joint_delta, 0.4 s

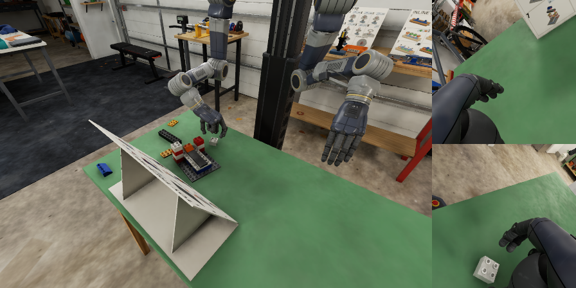R joints 3 10 -16 85 40 -100 -96, 343 -49 58, 0 0 -100, -41 91 0, 59, tips 15 10 124, 24 84 126, 7 84 126, -10 41 64, -21 40 58. L joints 24 -13 31 125 33 -86 -41, 288 371 164, 0 0 -100, -99 -11 0, 96, tips 15 12 123, 21 -106 124, 4 -106 125, -13 -107 122, -28 -104 102. Torso joints 661. Base. Camera 855 416 563, -58 -51 -63, -65 76 -2

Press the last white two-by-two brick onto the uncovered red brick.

R498499496475497511472501t500500500i500500500m500500500r500499502l500499501 L500499500500501500499500 B500500500
